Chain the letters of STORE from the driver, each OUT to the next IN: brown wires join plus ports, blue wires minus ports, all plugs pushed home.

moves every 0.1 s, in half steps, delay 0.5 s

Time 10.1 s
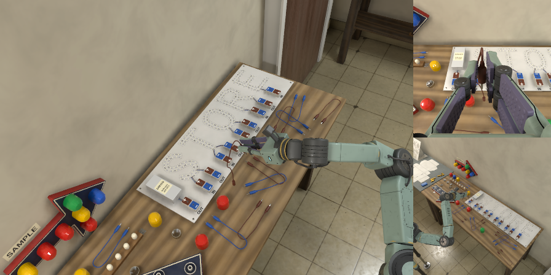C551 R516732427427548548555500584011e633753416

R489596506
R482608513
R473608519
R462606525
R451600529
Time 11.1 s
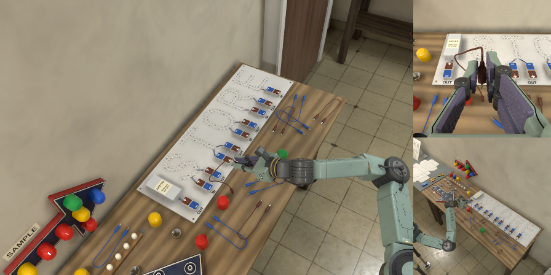C551 R509764431427548548555500584011e635772419

R418556544
R421556530
R432554513
R452544499
R476526492
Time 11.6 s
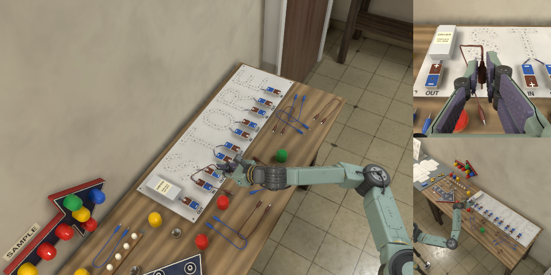C551 R492787441427549548555500584011e622784420

R491510493
hold
hold
hold
hold
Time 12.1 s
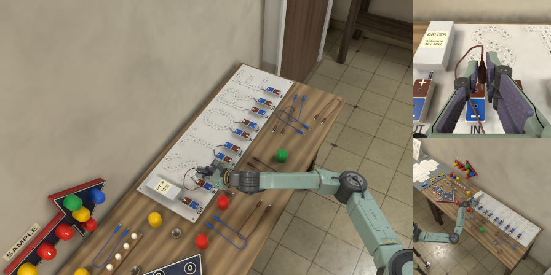C551 R473802447427549548555500584011e606791418

hold
hold
hold
hold
hold
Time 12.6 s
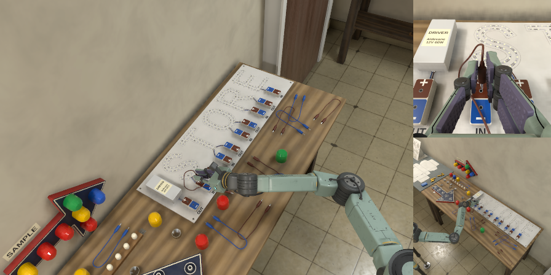C551 R472803446427548548555500584011e605792418

hold
hold
hold
hold
hold
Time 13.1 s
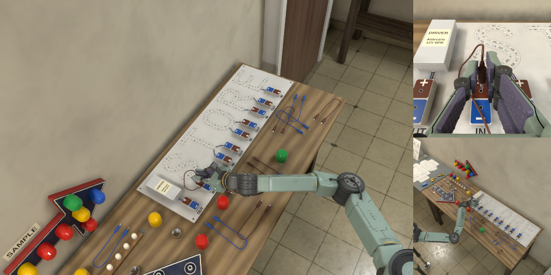C551 R472803447427548548555500584011e605792418

hold
hold
hold
hold
hold
